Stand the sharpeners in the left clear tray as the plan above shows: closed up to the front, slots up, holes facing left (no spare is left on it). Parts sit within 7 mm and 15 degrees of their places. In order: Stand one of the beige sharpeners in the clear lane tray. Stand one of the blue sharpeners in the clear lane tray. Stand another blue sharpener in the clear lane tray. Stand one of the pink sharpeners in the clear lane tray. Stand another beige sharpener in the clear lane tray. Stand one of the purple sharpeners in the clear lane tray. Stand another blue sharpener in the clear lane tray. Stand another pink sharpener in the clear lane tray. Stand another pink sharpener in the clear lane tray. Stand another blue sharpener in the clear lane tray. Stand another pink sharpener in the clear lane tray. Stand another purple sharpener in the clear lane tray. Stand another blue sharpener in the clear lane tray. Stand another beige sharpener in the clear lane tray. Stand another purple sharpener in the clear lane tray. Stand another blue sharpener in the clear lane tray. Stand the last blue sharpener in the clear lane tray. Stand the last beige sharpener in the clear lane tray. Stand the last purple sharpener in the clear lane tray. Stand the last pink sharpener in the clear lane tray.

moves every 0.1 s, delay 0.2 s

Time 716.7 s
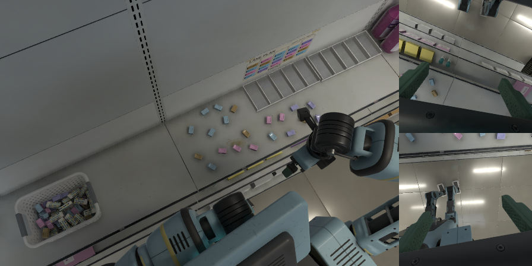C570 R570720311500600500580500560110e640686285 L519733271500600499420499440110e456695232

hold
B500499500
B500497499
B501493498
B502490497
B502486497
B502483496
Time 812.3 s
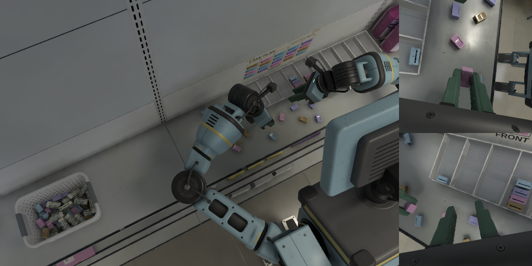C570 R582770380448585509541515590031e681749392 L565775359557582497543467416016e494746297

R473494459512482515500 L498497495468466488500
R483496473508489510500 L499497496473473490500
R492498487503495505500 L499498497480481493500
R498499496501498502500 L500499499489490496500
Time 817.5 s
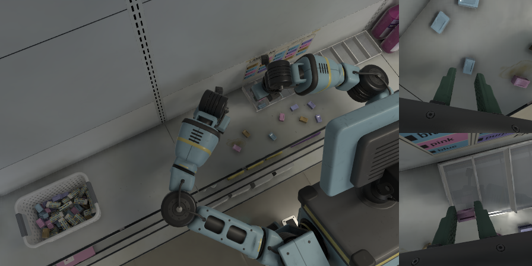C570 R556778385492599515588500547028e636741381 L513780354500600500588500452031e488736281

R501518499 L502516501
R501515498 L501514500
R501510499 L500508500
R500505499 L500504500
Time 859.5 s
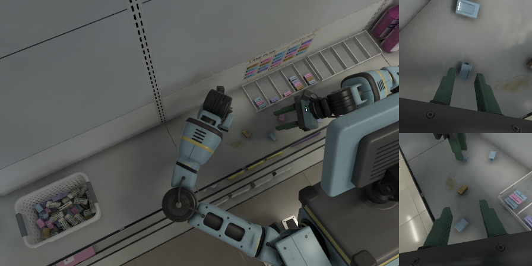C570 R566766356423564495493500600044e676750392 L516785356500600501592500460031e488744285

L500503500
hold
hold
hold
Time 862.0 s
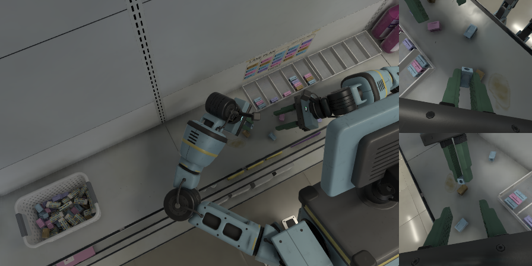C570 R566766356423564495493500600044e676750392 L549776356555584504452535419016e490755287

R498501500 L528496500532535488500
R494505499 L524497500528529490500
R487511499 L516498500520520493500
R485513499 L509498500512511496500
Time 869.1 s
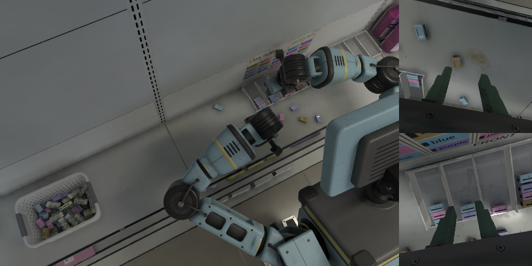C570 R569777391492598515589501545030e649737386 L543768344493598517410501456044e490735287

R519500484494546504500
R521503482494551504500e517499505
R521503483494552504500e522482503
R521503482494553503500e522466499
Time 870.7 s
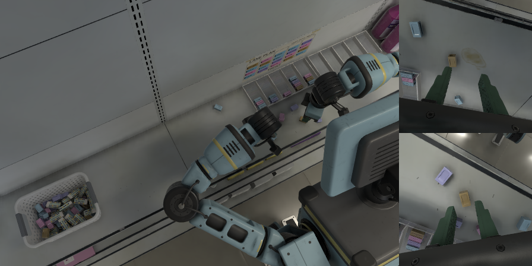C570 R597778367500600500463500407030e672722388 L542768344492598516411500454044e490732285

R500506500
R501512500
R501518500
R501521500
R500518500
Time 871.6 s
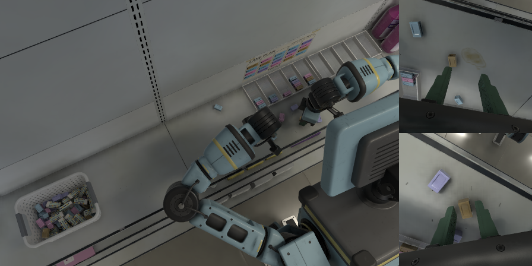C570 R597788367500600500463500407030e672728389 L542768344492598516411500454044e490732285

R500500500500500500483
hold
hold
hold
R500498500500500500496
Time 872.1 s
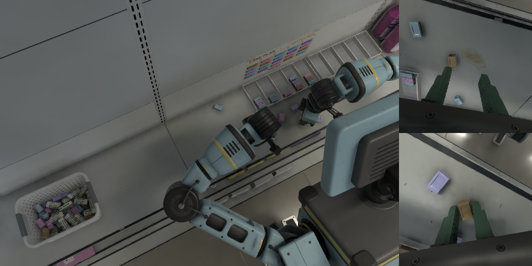C570 R597788367500600500463500407016e672728389 L542768344492598516411500454044e490732285

R500492500
R500486500 L501500500500501500500
R499479500498500501500 L505500503502504499500
R498476500495501503500 L512500506504508498500
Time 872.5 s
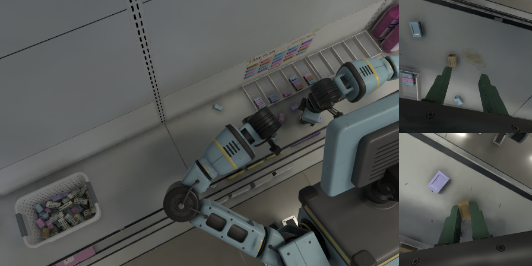C570 R597787367500600500463500407016e672727389 L542768344492598516411500454044e490732285

R496481501490502506500 L525499513509516496500
R495490502486503508500 L536498519513524495500
R494495503482504510500 L542498522516528495500
R493496503481505510500 L543498523519528496500
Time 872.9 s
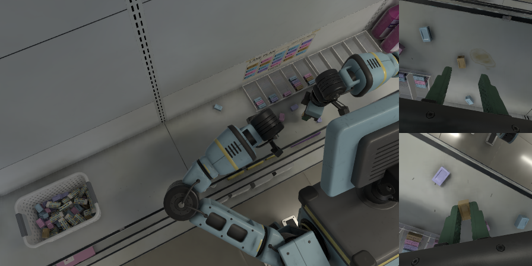C570 R596778367495600492462491408016e675726389 L548768346498597523406506466044e490734287

R492495502481504510500e516518503 L543497522520527497500e504511511
R492495502481504510500 L543496521521526499500
R493495502481504510500 L544496521523526500500
R494495503480504510500 L543497521524524501500
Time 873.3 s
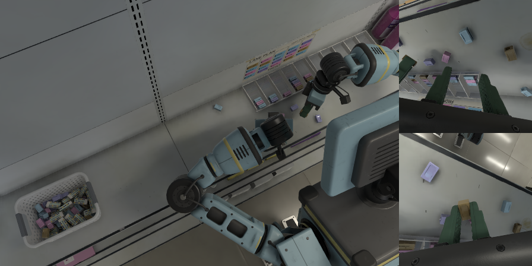C570 R593776368480592467460462417016e681734391 L566767356518588544402516509044e492739292

R494494503480504509500 L538498520522520502500
R494494503482503508500 L532500518518516502500
R495495502486502506500 L523506517511509501500
R497497501491501504500 L514512516504503500500
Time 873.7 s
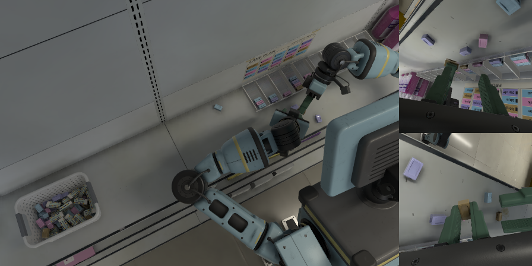C570 R591774369465575444463434435016e686743391 L584766364536570561411505546044e496745299

R499499501496501502500 L508512513501501500500
R500500500 L505509509
R500500499 L503505504
L501502501
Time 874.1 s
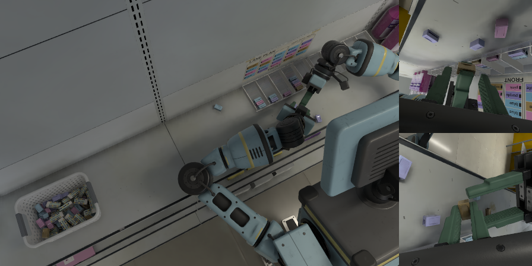C570 R589772370459564435466423446016e687748391 L592769371541564565416500554044e500750304

hold
hold
L500500500500500500481
hold
hold
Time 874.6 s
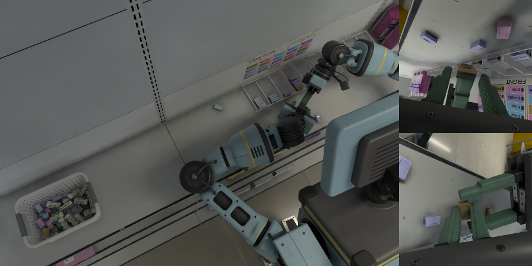C570 R589772370459564435466423446016e687748391 L592771372541564565416500554044e501750305

hold
R500500500
L499500500500500500495
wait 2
R500500500500500500515
hold
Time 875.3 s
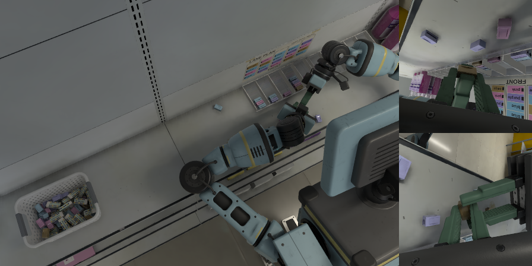C570 R589772370459564435466423446016e687748391 L592770372541564565416500554028e500750305

hold
hold
R501499501
R504494505
R507488511
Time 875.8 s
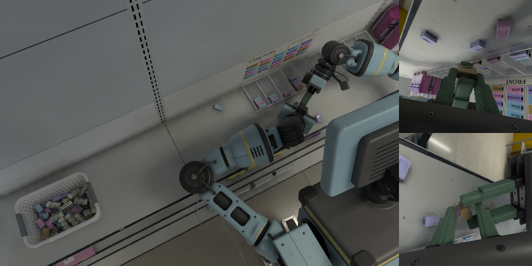C570 R589772370459564435466423446031e687748391 L592770372541564565416500554028e500750305

R512482518500500499500
R515480521501501497500 L499501501499499500500
R516489514505505491500 L492502505494495499500
R515501503508509485500 L484504509488490498500
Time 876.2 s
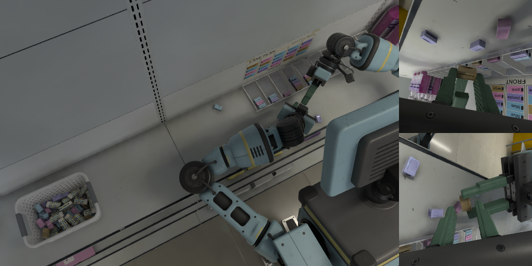C570 R593766376459565435465424446031e688746391 L592771372541564565416500554028e500750305

R514509494510513481500 L474505514482483498500
R513513491511515479500 L467507517477478498500
R513514490513516479500e503474496 L464507518476475499500
R513515490514517480500e500473496 L463507518477474500500e512481512
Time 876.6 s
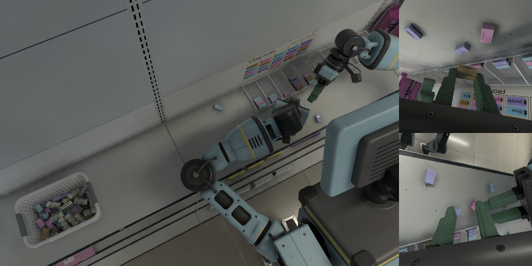C570 R599767376467580450441441445031e692739390 L584772377531576557407511536028e501748306

R514514490514518481500 L463507517479473502500e515481514
R514512490515519482500 L464505518481472504500e518485516
R514513491516520484500 L464507517482471505500
R513512492516519486500 L466505516484472506500
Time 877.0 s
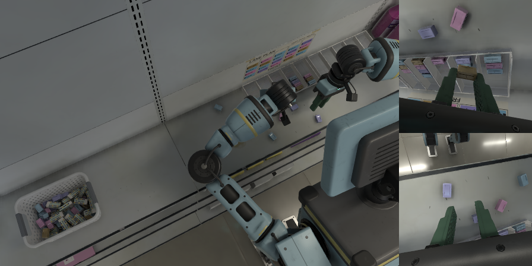C570 R605773372483595474415472455031e692728388 L568776385511592536401514493028e506741311

R511509493513515489500 L474503512489479505500
R508506495510511492500 L484502508493487504500
R504503497505506496500 L492501504497494502500
hold
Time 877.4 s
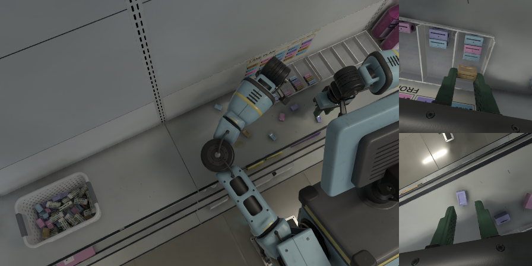C570 R610778369498600497403497474031e688720387 L556778391494598517410502457028e515737318

R500500500500500500500
hold
R500501500
R500506500 L500501500
R501511499 L500502501
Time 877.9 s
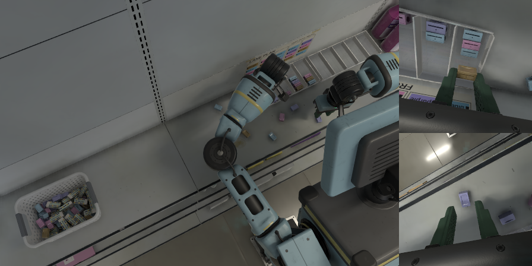C570 R611778368500600500403500478031e686718386 L554778392492598516411500454028e516736319

R501517500500499500500 L501505501
R500520500 L501507501
R500518500 L501511500
R500512500 L501514499500499500500
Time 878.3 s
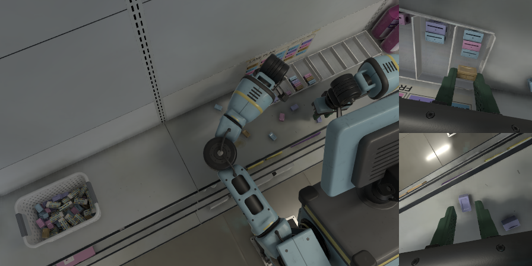C570 R611784368500600500403500477031e686720387 L555779392492598516411500455028e517737319

R500506500 L501516498
R500503500 L501515499
L500510499
L500506499
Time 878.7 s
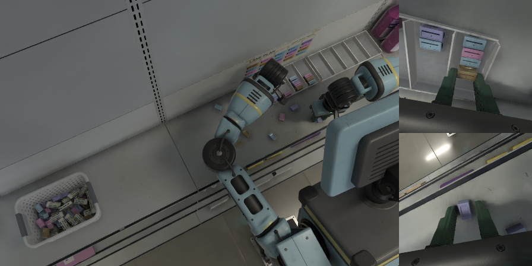C570 R611788368500600500403500477031e686723388 L555785391492598516411500454028e516740319

hold
hold
L500500500
hold
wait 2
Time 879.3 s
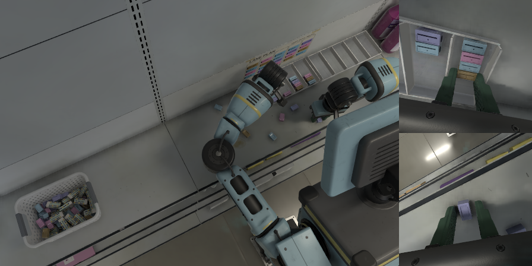C570 R611788368500600500403500477031e686723388 L555787391492598516411500454028e516741319

R500499500500500500482 L500500500500500500510
L500500500500500500503
R500500500
hold
hold
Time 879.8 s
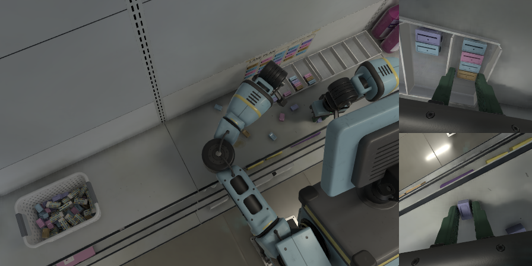C570 R611788368500600500403500477016e686723388 L555787391492598516411500454031e516741319

R500501500500500500496
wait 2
R500493500 L500494500
R500485500 L500487500
R498477500498498501500 L501477500
R495476500495494503500 L502472499500501500500
R489482500490489508500 L505474496502505499500
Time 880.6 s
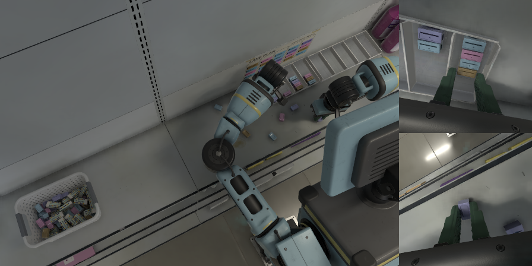C570 R611785368500600500403500477016e686722387 L555784391492598516411500454031e516740319

R484490501485484512500 L511480492505510498500
R481495502483482514500 L519487487510518496500
R480495501484481516500 L527491482515525494500
R480495500485481518500 L531493478518528495500
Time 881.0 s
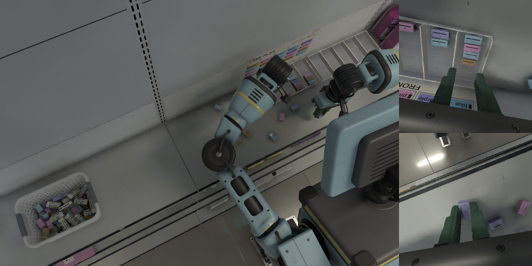C570 R607777368490598486408486463016e689725388 L558774389495598520408503461031e515735318

R480495501486482519500 L533492476519529496500
R480495502486483520500 L534492477520529498500
R481494502487484521500e497525503 L533492477522527499500
R482494502488485522500e496524502 L532492477523526500500
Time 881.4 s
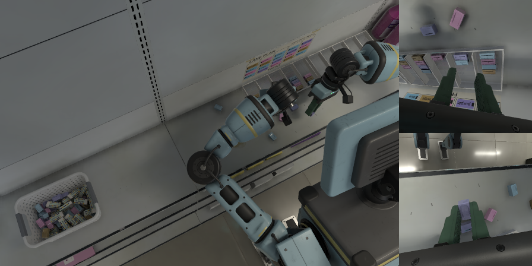C570 R598775369474588459428455447016e690736390 L570770380514590541401515501031e505740310

R484494502490488520500 L531491477523524501500
R489496501493492514500 L526492481520519502500
R495498501497496507500 L518495486515513502500
R498499500499498503500 L509497493508506501500
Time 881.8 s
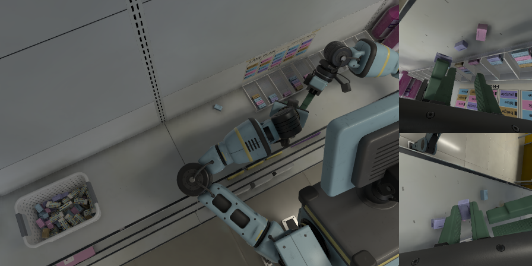C570 R591773370461569439459427445016e688746391 L584766370534572560410508543031e498745303

L503500498502502500500
hold
hold
L500500500
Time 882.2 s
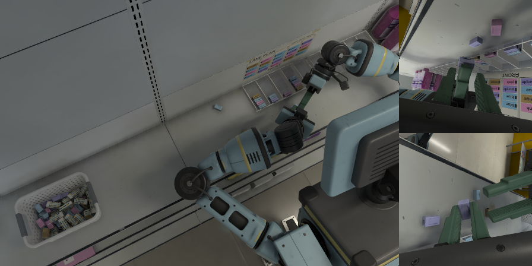C570 R589772370459564435466423446016e687749391 L589765366541564565416499554031e497748301

hold
L501501501500500500513
L502505504
L504509508
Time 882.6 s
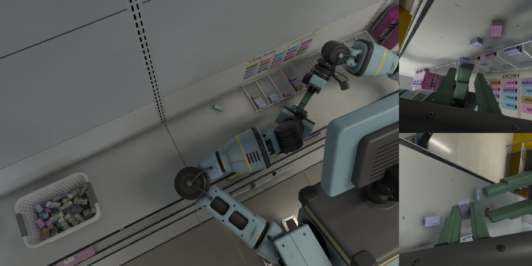C570 R589772370459564435466423446016e687749391 L589765366541564565416500554032e497748301

L507512511
L507512511
L505510509
L503505505
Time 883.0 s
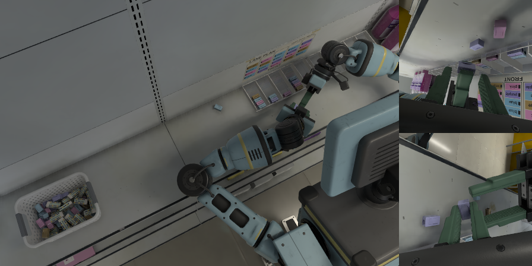C570 R589772370459564435466423446016e687749391 L591769370541564565416500554044e499750303

L501502502
hold
hold
L500500500500500500481
hold
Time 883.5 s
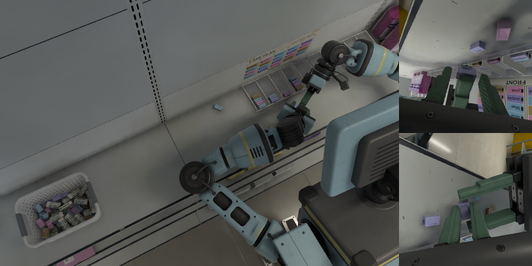C570 R589772370459564435466423446016e687749391 L592771371541564565416500554044e500752305

hold
hold
hold
L500500500500500500495
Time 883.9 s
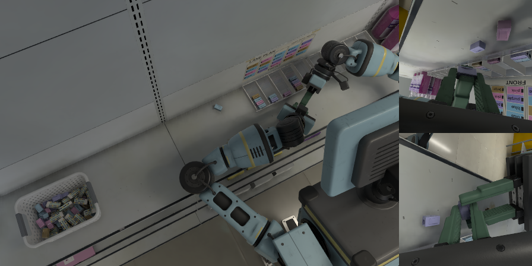C570 R589772370459564435466423446016e687749391 L592771371541564565416500554028e500752305

hold
hold
R500500500500500500515
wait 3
R502497504
R506491509
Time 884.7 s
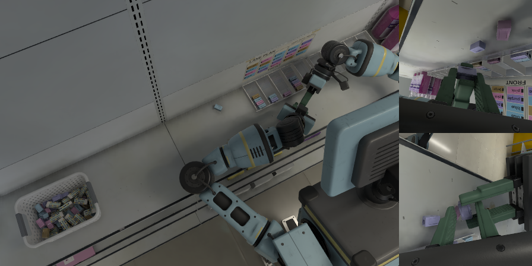C570 R589772370459564435466423446031e687749391 L592771371541564565416500554028e500752305

R511484516501499501500
R515479522502498502500
R518482522509492506500 L499501504496496499500
R520490517519483512500 L496503510490491498500
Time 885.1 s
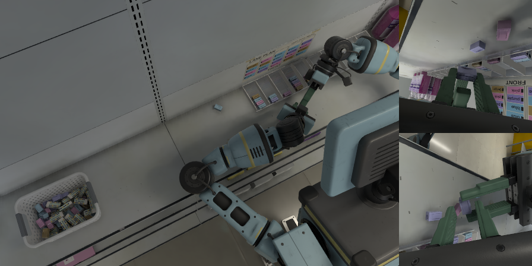C570 R592769374459564435467423445031e688747391 L592771371541564565416500554028e500752305

R522499511527475516500 L494504517483485498500
R522503509531469518500 L492506523478480498500
R523505508532465517500e512496498 L491507525476476499500
R523506508532462515500e514495497 L491507526476473500500
